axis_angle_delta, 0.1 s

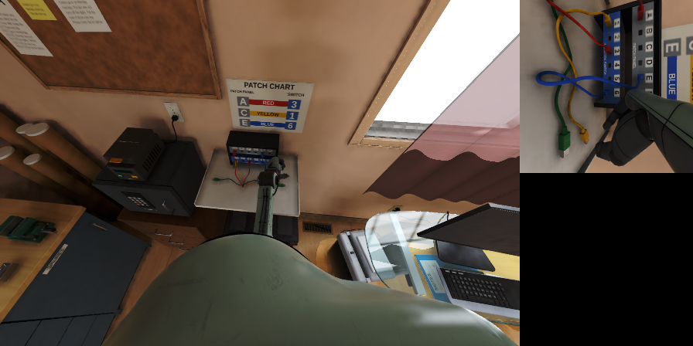R 615 -292 62, 8 -72 -69, 99 12 0, 15, tips 19 32 149, 20 80 150, 8 52 89, -13 48 80. Head -15 54. Camera 101 -19 826, 57 -16 -81, -26 -96 0

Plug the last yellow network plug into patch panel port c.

position: 0.1 -0.1 -0.4; rotation: -0.39 0.01 -0.92 0.5; gripper: 1.5; thumb: 0.0 0.0 0.0; index: 0.0 0.0 0.0; middle: 0.0 0.0 -0.1; ring: 0.0 0.0 0.0
